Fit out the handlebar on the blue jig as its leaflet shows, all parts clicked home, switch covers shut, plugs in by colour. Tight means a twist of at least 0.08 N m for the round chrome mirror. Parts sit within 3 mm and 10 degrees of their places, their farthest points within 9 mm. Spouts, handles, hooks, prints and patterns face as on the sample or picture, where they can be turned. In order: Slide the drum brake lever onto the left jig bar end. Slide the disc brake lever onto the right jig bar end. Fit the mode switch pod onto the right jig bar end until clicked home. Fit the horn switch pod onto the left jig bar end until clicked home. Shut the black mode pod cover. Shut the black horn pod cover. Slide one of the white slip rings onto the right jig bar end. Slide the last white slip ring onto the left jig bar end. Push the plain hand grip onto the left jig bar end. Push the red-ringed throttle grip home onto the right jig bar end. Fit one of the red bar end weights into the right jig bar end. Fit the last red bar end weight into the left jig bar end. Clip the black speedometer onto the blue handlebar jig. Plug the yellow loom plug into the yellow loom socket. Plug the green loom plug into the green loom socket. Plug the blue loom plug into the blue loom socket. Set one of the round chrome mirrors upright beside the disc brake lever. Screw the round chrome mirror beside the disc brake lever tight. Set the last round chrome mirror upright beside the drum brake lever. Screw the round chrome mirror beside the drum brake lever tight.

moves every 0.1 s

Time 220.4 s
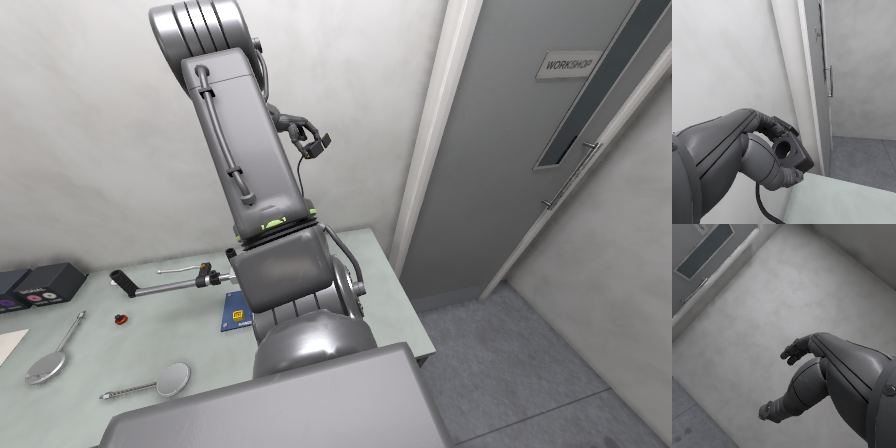C540 R622581182557577529569436535065t513500605i520578605m505578605r492534555l482533550e533559104 L485566408551585484440521423039t513486604i520435605m505434605r491464547l482465542e465508333 E577540

hold
hold
hold
hold
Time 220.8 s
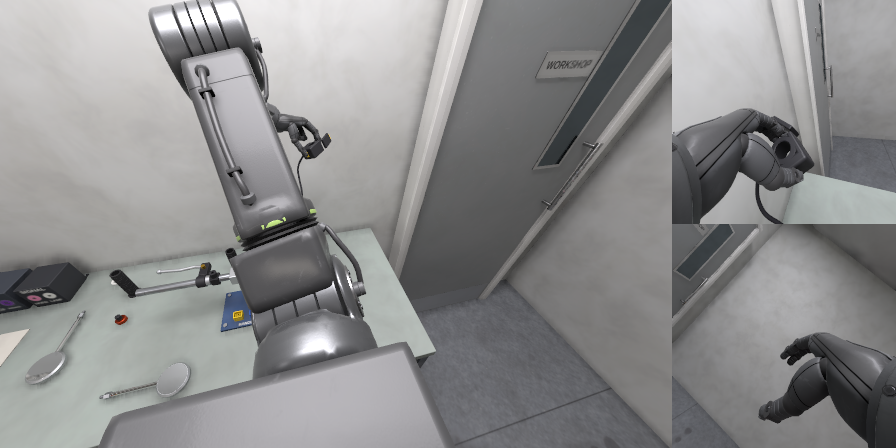C540 R622581182557577529569436535065t513500605i520578605m505578605r492534555l482533550e533559104 L485566408551585484440521423039t513486604i520435605m505434605r491464547l482465542e465508333 E577540

hold
hold
hold
hold
